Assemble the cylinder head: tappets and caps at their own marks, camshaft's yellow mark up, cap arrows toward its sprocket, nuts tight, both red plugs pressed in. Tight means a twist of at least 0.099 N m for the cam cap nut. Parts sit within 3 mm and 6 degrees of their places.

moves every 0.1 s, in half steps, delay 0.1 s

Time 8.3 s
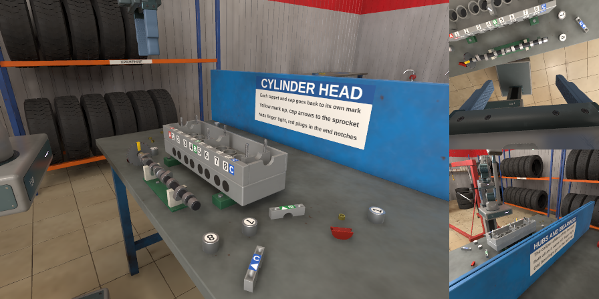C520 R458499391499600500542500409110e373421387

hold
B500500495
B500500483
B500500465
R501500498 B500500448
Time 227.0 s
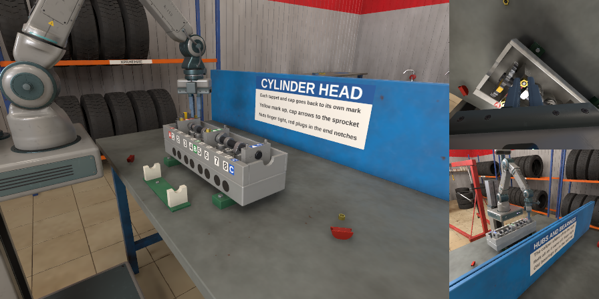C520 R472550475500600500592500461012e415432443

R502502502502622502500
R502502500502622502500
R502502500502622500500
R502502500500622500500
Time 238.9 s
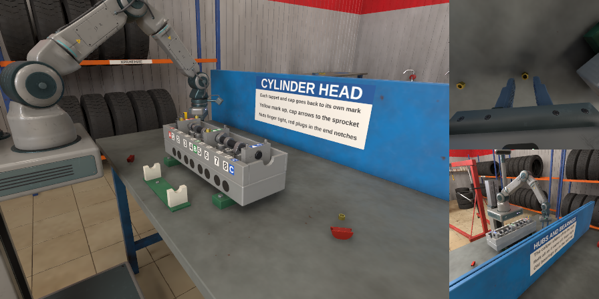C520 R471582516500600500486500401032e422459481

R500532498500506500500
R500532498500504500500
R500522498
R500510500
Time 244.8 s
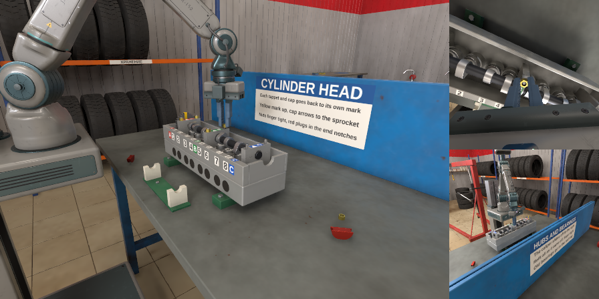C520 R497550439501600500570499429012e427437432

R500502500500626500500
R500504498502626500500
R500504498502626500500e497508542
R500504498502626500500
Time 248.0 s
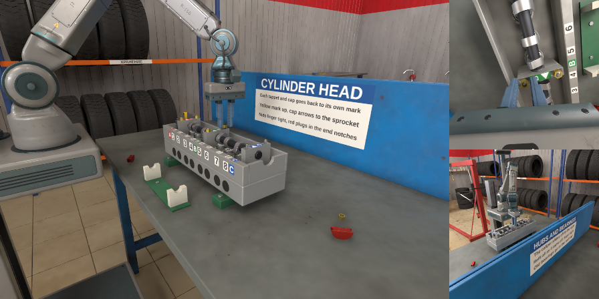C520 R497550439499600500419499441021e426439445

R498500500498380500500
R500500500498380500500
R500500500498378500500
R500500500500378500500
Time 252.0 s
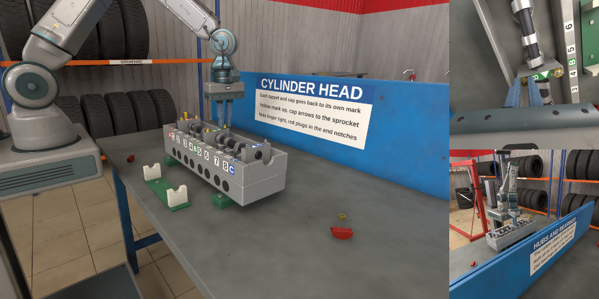C520 R497550440499600500402499481012e426441452

R501502496500622500500
R501502496500620500500
R498502498500612502500
R498502498500574500500
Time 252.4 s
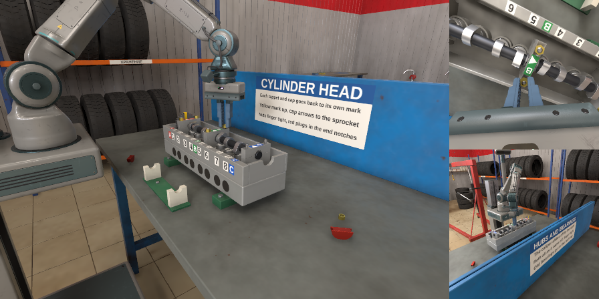C520 R497550440500600500422500563012e425445460

hold
hold
R498502498500500502500
hold
hold
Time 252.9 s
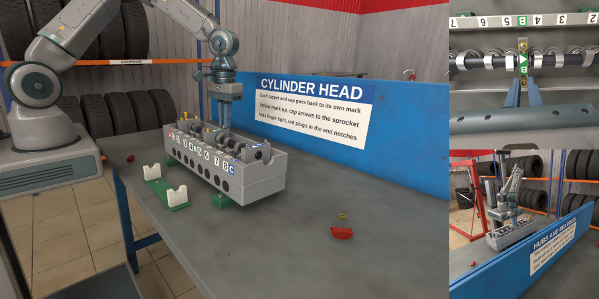C520 R497550439500600500438499579012e425446462

R498502498500498500510
R498502498500498500509
hold
hold
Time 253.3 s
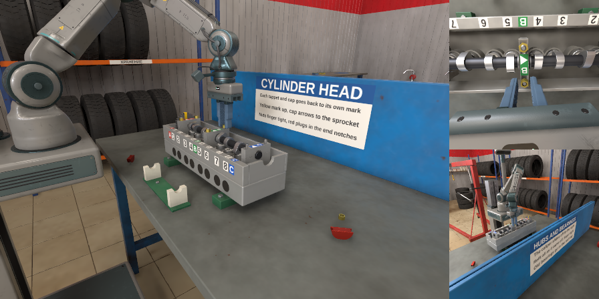C520 R497550439500600501438500578021e425446461

R500500500500492502500
R500500500500452500500
R500500500500408500500
R500500498498384500500
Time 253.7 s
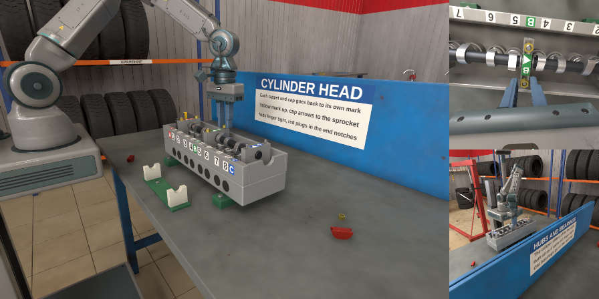C520 R497550439499600500411499545021e426444458

R500500498498378500500
R500498500500378500500
R500498500500380500500
R500498500500380500500
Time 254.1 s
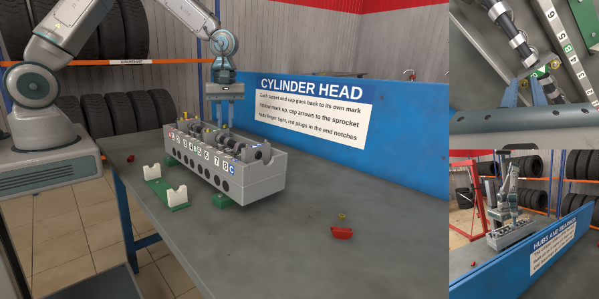C520 R497550439499600499408499460021e426441450

R500500500500378500500
R500500500500378500500
R500500500500380500500
R500500500498380500500
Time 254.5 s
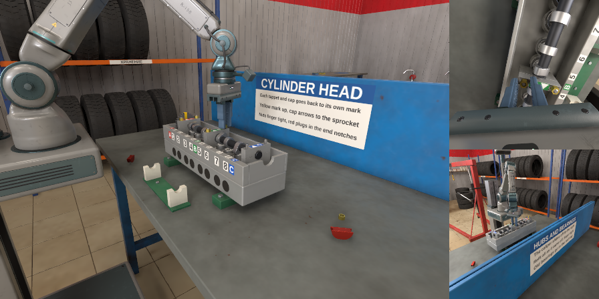C520 R497550439500600500461499408021e427439442

R500500500498378500500
R500500500500378500500
R500498500500380500500
R500498500500380500500
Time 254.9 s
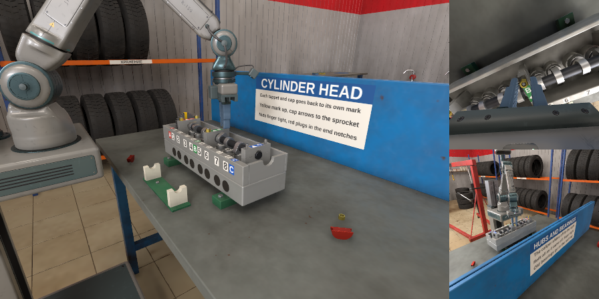C520 R497550439500600500555499417021e427437434

R500500500500378500500
R500500500500378500500
R500500500498380500500
R500500500498380498500
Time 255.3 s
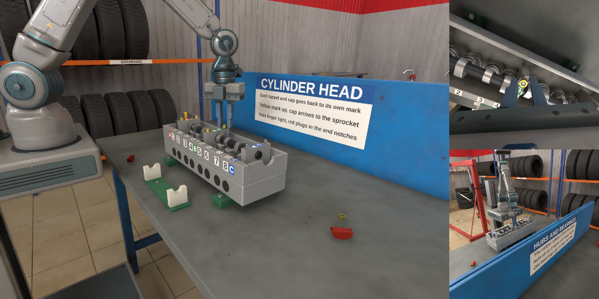C520 R497550439500600500598500478021e428437427

R500500500500378500500
R500500498500378500500
R500500500500380500500
R500500500498380500500
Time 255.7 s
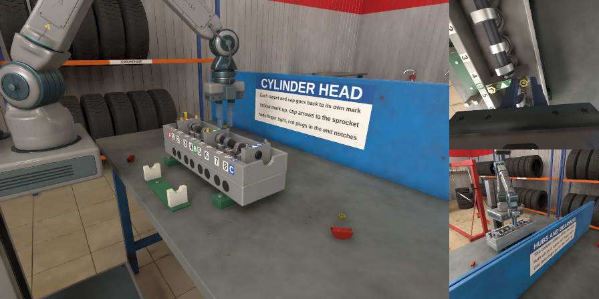C520 R497550439500600501573500569021e430438420

R500500500498386500479e505504475
R500500500500428500500
R498500500500472500500
hold
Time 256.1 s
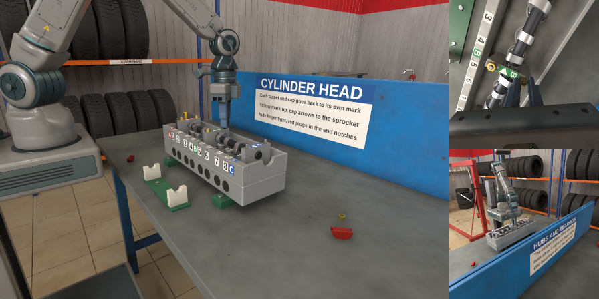C520 R497550439500600500537500593012e431438416

R498500500500508500500
R498500500502550500500
R498500500502594500500
R498500500502616500500
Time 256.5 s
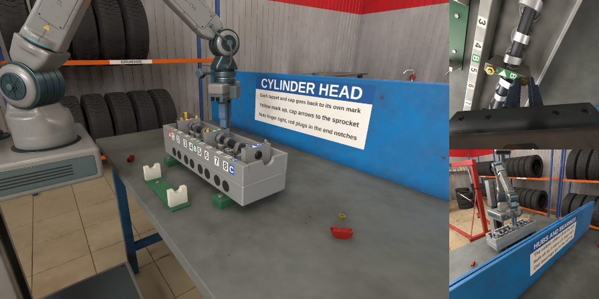C520 R497550439500600501565499576012e430438418

R500500500502622500500
R500500500502622500500
R500500502502622500500
R502500502502620500500
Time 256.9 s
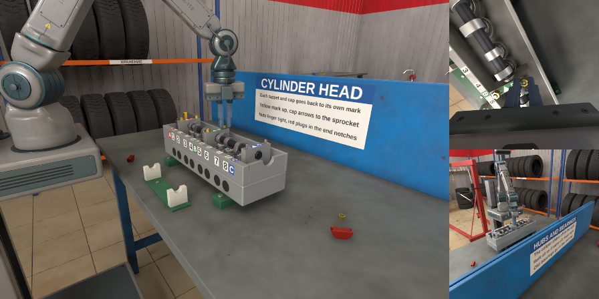C520 R497550439501600500599499488012e428437426

R502500502502620500500
R502500500502622500500
R504502501502622500500
R504502501500622500500
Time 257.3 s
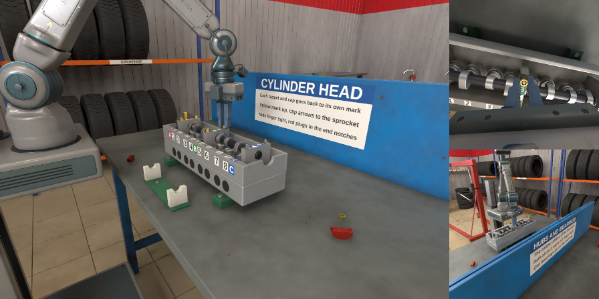C520 R497550439500600500555500416012e428437433

R504502501500620500500
R504502499500620500500
R504502499500622500500
R504502499500622498500
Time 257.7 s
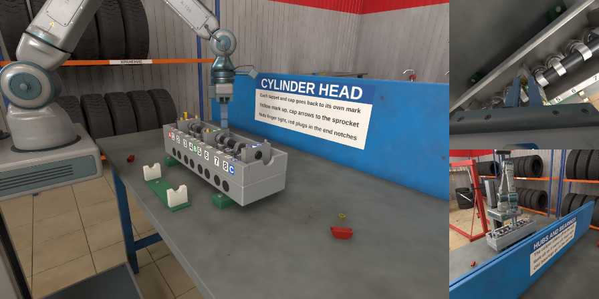C520 R497550439499600499482499402012e427438440

R504502499500622498500
R505502497502622500500e497512542
R503502496502622500500
R503502496500620500500
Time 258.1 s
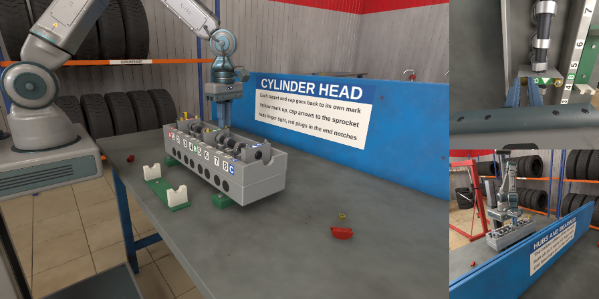C520 R497550440499600500408499461012e426440448

R503502496498620500500
R501502496500622500500
R501502496500622500500
R499502496500622500500
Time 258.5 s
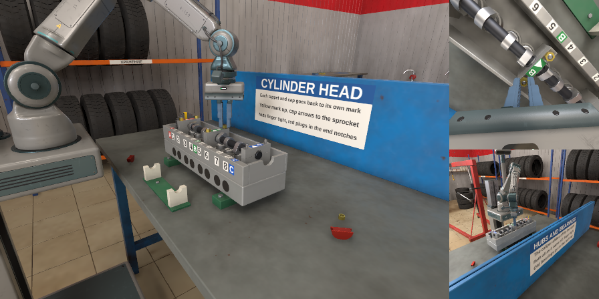C520 R497550440500600501406499535012e426443456

R499504496500614502500
R499502496500572502500
R498502498500528502500
hold
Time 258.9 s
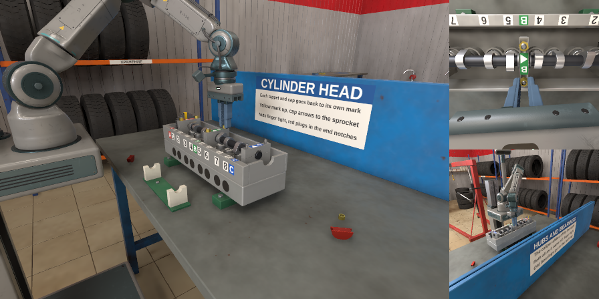C520 R498550440500600501438499578012e425446462

hold
R496502497500500502510
R497502495500500502509
R498502498500490500500
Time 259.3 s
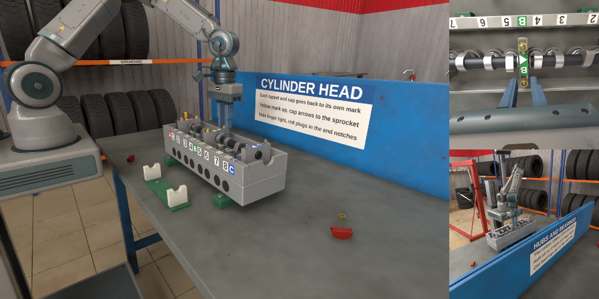C520 R497550439499600501439499579021e426446462

R500502500498450500500
R500500500498408500500
R502498500500384500500
R502498498500378500500
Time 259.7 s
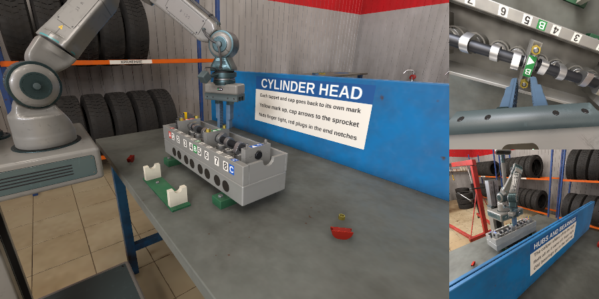C520 R497550439499600500406499535021e426443456

R500500500500378500500
R498500500500378500500
R500498500500380500500
R500498500500380500500
